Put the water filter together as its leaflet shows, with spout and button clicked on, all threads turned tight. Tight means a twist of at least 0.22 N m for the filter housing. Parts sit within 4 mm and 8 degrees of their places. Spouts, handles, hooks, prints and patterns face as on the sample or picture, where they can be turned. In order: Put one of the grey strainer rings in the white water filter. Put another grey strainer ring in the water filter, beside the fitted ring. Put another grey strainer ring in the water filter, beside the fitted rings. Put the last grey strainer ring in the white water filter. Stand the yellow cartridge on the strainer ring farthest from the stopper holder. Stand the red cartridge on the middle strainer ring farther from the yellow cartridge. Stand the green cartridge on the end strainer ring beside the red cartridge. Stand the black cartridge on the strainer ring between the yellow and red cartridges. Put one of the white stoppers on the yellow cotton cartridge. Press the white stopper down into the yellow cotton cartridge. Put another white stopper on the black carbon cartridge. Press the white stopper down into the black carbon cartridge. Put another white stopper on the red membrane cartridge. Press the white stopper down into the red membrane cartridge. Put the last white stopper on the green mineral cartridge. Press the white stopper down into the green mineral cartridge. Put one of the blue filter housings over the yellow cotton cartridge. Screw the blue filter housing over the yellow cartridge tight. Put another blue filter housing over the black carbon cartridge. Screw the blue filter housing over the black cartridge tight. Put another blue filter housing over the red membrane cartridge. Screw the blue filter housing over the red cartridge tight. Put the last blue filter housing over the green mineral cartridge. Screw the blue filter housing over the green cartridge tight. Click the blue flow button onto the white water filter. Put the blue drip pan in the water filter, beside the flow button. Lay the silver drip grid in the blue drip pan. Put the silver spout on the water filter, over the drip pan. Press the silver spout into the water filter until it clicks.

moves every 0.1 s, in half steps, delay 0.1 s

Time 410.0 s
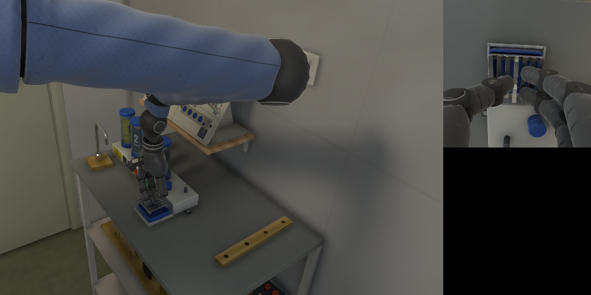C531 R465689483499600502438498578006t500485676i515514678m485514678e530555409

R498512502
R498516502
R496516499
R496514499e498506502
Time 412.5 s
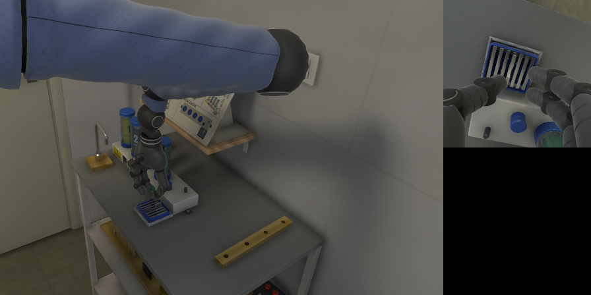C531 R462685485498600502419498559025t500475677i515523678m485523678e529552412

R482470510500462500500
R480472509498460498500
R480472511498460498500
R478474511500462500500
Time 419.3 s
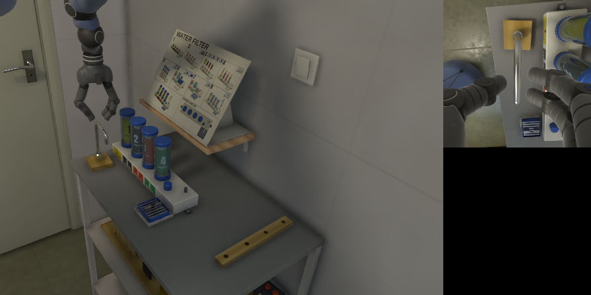C531 R410647536501600499586499552025t500475677i515523678m485523678e465498465

R499512496500504500500
R499526494500506500500
R501536496
R498536498
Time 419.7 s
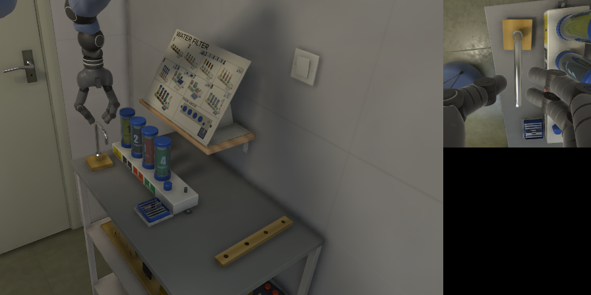C531 R410651536501600499587500550025t500475677i515523678m485523678e465500466

R498532498
R496524497t500505500i500496500m500496500
R496514497t500506500i500495500m500495500
Rm500495500
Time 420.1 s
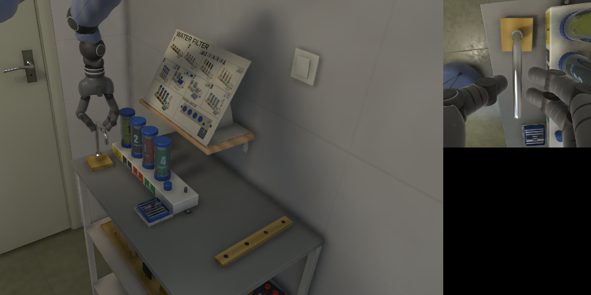C531 R411658535501600499587500550022t500477677i515522678m485522678e465505467

Rt500506500i500495500m500495500
Rt500506500i500495500m500495500
Rt500506500i500495500m500495500
R498496500500500498500t500503500i500495500m500495500
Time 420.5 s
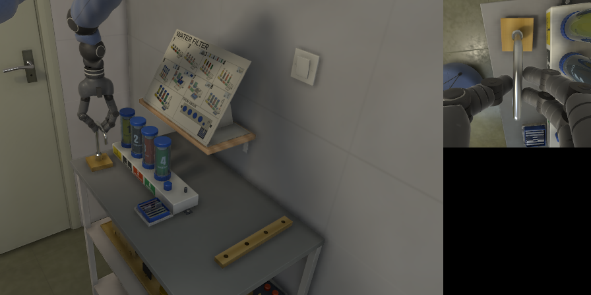C531 R411658535501600499587500550009t500484677i515516678m485516678e465506467

Rt500500499i500498500m500500499
R496498499t500505498i500498499m500497499
Rt500509496i500495497m500494497
Rt500512495i500493497m500492497
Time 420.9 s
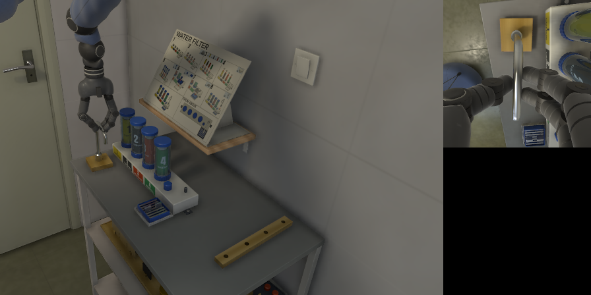C531 R411658536502600499587499550007t500485677i515514678m485515678e464506467

Rm500492497
Rt500510496
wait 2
R498488498
R498480498
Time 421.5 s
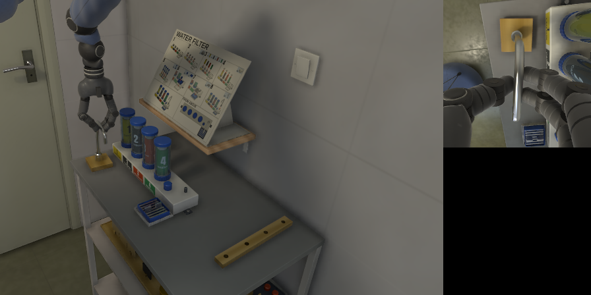C531 R410658536502600499587499550005t500487676i515514678m485515678e464506467

R498476498
R496478497
R496476499
R498476498500502500500
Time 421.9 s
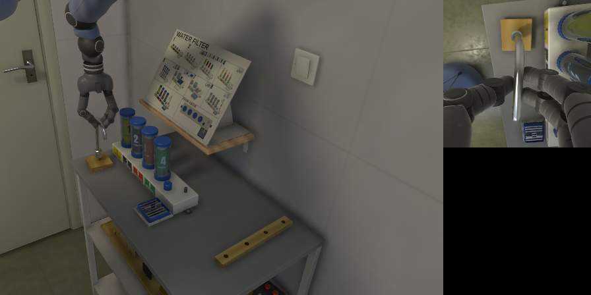C531 R410654535502600499587499550005t500487676i515514678m485515678e465503466

R505478493500508500500
R513482482500516500500
R527482466498524500500
R540482449498532500500
